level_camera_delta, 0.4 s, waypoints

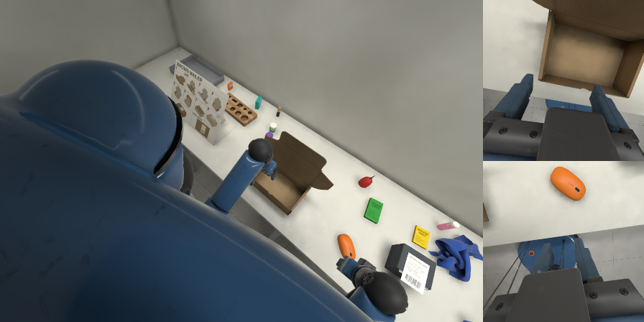R 347 700 -4, 17 97 19, 75 0 -66, 35. L 99 702 356, 17 97 19, 75 -1 -67, 90. Base. Camera 890, 0 87 49, 100 0 0

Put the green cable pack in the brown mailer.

R504501497500500501500 L504499497500500501500 B501415519
